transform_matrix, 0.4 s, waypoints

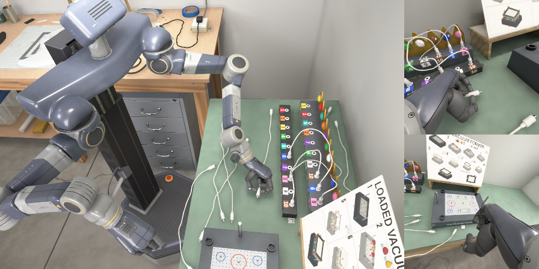R 439 -353 258, 4 26 -97, 99 -17 0, 17, tips 17 25 107, 17 69 108, 6 44 74, -10 40 66, -21 40 59. L 585 21 29, 16 -47 -87, -95 -31 0, 1, tips 18 -34 106, 19 -56 108, 6 -44 68, -10 -40 60, -21 -40 54. Base. Camera 792 -530 1032, -41 53 -74, 85 51 -11
right matrix: 0.166 0.985 0.045 0.439 0.951 -0.172 0.257 -0.353 0.261 0.000 -0.965 0.258; gripper: 0.017; thumb: 0.017 0.025 0.107; index: 0.017 0.069 0.108; middle: 0.006 0.044 0.074; ring: -0.010 0.040 0.066; little: -0.021 0.040 0.059
left matrix: 0.270 -0.950 0.156 0.585 -0.824 -0.312 -0.473 0.021 0.498 0.000 -0.867 0.029; gripper: 0.001; thumb: 0.018 -0.034 0.106; index: 0.019 -0.056 0.108; middle: 0.006 -0.044 0.068; ring: -0.010 -0.040 0.060; little: -0.021 -0.040 0.054
base: 0.000 0.000 0.000

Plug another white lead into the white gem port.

right matrix: 0.167 0.985 0.046 0.439 0.950 -0.173 0.258 -0.353 0.262 0.001 -0.965 0.258; ring: -0.010 0.041 0.066; little: -0.021 0.040 0.058
left matrix: 0.270 -0.950 0.155 0.585 -0.824 -0.312 -0.472 0.021 0.497 0.000 -0.868 0.054; gripper: 0.000; thumb: 0.018 -0.038 0.104; index: 0.020 -0.051 0.106; middle: 0.006 -0.044 0.064; ring: -0.010 -0.040 0.058; little: -0.021 -0.041 0.052
